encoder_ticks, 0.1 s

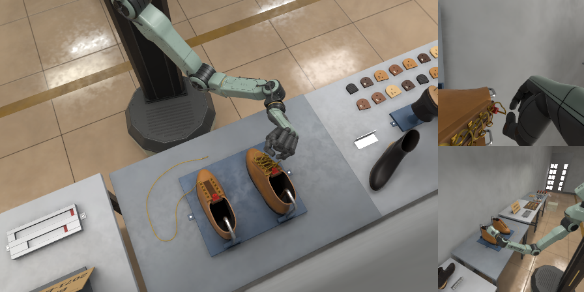R joints -46 39 81 -83 -59 10, 746 351 223, 72 -65 -24, 64 48 60, 0, tips 22 42 128, 24 70 131, 8 52 90, -14 48 80. Torso joints 460. Camera 1082 100 1236, -38 8 -92, 23 97 -2
1526,2491,2971,1103,1377,2166,0,22,42,128,24,70,131,8,52,90,-14,48,80,460

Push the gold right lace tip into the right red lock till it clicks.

1546,2481,3055,1252,1372,2152,0,22,46,128,25,65,131,8,53,90,-14,49,79,460
